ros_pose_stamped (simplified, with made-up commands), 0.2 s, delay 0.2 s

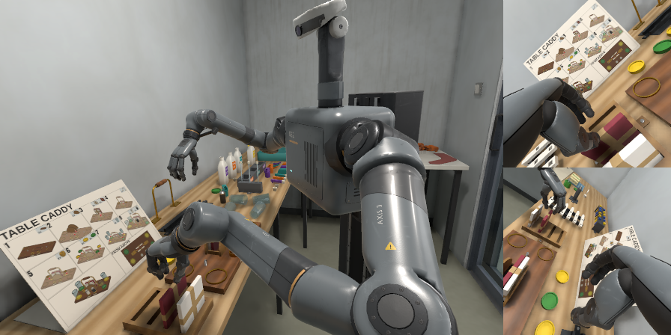R 439 -347 275, 0 0 -100, 71 71 0, 50, tips 17 14 124, 27 80 125, 6 81 125, -16 80 121. L 505 45 140, 14 -10 -98, -75 64 -17, 24, tips 17 -26 124, 25 -67 125, 6 -67 125, -13 -40 66. Base. Camera 419 608 545, -23 -94 -27, -97 25 -6
right_pose: {position: {x: 0.4387, y: -0.3471, z: 0.2754}, orientation: {x: -0.382, y: -0.924, z: 0.001, w: 0.000}}
right_gripper: {position: 0.0500}
right_thumb: {thumb_x: 0.0169, thumb_y: 0.0140, thumb_z: 0.1236}
right_index: {index_x: 0.0266, index_y: 0.0803, index_z: 0.1249}
right_middle: {middle_x: 0.0056, middle_y: 0.0806, middle_z: 0.1245}
right_ring: {ring_x: -0.0156, ring_y: 0.0805, ring_z: 0.1209}
left_pose: {position: {x: 0.5052, y: 0.0445, z: 0.1403}, orientation: {x: -0.417, y: 0.905, z: -0.076, w: 0.044}}
left_gripper: {position: 0.0243}
left_thumb: {thumb_x: 0.0170, thumb_y: -0.0263, thumb_z: 0.1236}
left_index: {index_x: 0.0254, index_y: -0.0673, index_z: 0.1248}
left_middle: {middle_x: 0.0056, middle_y: -0.0669, middle_z: 0.1247}
left_ring: {ring_x: -0.0131, ring_y: -0.0401, ring_z: 0.0663}
base: {forward: 0.0000, left: 0.0000, turn_left: 0.000}

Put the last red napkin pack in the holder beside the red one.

right_pose: {position: {x: 0.4385, y: -0.3470, z: 0.2755}, orientation: {x: -0.382, y: -0.924, z: 0.001, w: 0.000}}
right_gripper: {position: 0.0502}
right_thumb: {thumb_x: 0.0169, thumb_y: 0.0130, thumb_z: 0.1235}
right_index: {index_x: 0.0268, index_y: 0.0810, index_z: 0.1249}
right_middle: {middle_x: 0.0056, middle_y: 0.0812, middle_z: 0.1245}
right_ring: {ring_x: -0.0159, ring_y: 0.0807, ring_z: 0.1209}
left_pose: {position: {x: 0.5024, y: 0.0436, z: 0.1165}, orientation: {x: -0.420, y: 0.903, z: -0.070, w: 0.047}}
left_gripper: {position: 0.0245}
left_thumb: {thumb_x: 0.0170, thumb_y: -0.0259, thumb_z: 0.1235}
left_index: {index_x: 0.0255, index_y: -0.0675, index_z: 0.1248}
left_middle: {middle_x: 0.0056, middle_y: -0.0661, middle_z: 0.1246}
left_ring: {ring_x: -0.0132, ring_y: -0.0401, ring_z: 0.0664}
